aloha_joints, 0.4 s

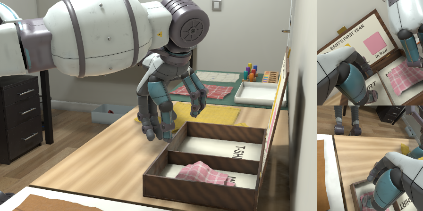R joints 130 34 -86 73 114 -98 -93, 822 -172 150, 19 -16 -97, -68 69 -25, 42, tips 21 27 153, 30 89 154, 6 90 155. L joints 119 34 -78 110 36 -79 70, 833 0 150, 29 -3 -96, -95 10 -30, 42, tips 21 -27 153, 30 -89 155, 6 -89 154. Torso joints 279. Base. Camera 1055 -945 438, -28 92 -27, 96 29 0
[2.073, 0.599, -1.364, 1.922, 0.634, -1.373, 1.221, 0.35, 0.021, -0.027, 0.153, 0.030, -0.089, 0.155, 0.006, -0.089, 0.154, 2.272, 0.596, -1.493, 1.282, 1.992, -1.710, -1.617, 0.35, 0.021, 0.027, 0.153, 0.030, 0.089, 0.154, 0.006, 0.090, 0.155, 0.279, 0.000, 0.000, 0.000]

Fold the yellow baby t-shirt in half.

[2.092, 0.659, -1.350, 1.943, 0.740, -1.360, 1.164, 0.36, 0.021, -0.027, 0.153, 0.030, -0.089, 0.154, 0.006, -0.089, 0.154, 2.261, 0.659, -1.472, 1.342, 2.036, -1.616, -1.354, 0.36, 0.022, 0.027, 0.153, 0.030, 0.089, 0.155, 0.006, 0.089, 0.155, 0.280, 0.000, 0.000, 0.000]
